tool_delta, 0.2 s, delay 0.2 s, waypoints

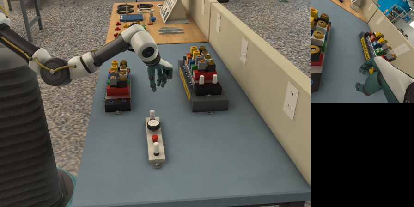R -4 538 1128, 0 100 0, 51 0 86, 32, tips 15 23 125, 24 70 125, 6 71 125, -10 40 66, -21 39 60. Base. Camera 638, -1 48 88, 100 3 0

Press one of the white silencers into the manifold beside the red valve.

R501500501500500500499t500500500i500500500m500500500r500501499l500500500 B502499487
